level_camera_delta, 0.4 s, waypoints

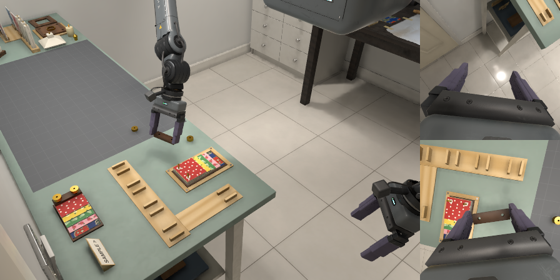R -163 731 898, -23 90 -38, -85 1 53, 81. L 317 657 461, -48 88 4, 11 1 99, 94. Base. Camera 830, -1 64 77, 100 2 0

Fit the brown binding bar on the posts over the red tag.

R551513438500531500492 L500500500 B500500500
